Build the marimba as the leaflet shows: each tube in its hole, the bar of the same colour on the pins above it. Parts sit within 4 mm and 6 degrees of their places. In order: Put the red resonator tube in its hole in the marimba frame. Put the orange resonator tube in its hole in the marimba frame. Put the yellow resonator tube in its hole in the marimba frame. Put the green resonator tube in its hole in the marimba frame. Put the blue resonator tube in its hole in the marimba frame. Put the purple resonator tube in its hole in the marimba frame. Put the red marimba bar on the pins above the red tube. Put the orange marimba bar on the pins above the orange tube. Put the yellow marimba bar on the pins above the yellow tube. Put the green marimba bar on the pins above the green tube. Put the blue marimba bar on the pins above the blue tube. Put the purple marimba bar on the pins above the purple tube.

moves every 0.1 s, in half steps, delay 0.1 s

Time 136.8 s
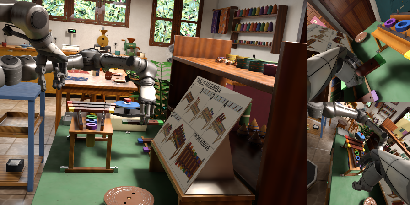C512 R422544497500600500537500593050t513518634i525584635m507584635r489544571e351497413 L496584569501600500484500599031t515473634i525426635m507426635r489453560e423534642

L421422486t499484496
L415432486t499484496
L407444485t499484496
L401460483t499484496
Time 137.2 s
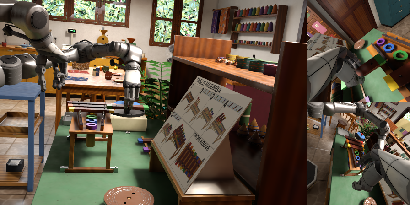C512 R422544497500600500537500593050t513518634i525584635m507584635r489544571e351497413 L478569566501600500482500598031t515473634i525426635m507426635r489453560e414525650

L397474481t499484496
L393486482500498502500t499484496
L395496483t499484496
L413510486t499484496
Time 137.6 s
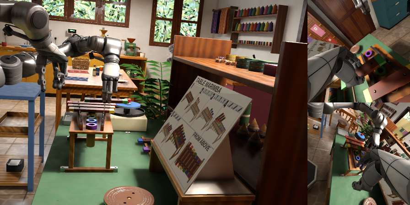C512 R422544497500600500537500593050t513518634i525584635m507584635r489544571e351497413 L456564562501600501481500598031t515473634i525426635m507426635r489453560e403519657

L437526490498500502500t499484496
L466532494t498484496
L488530497t498484496i500507498
L498520498t498484496
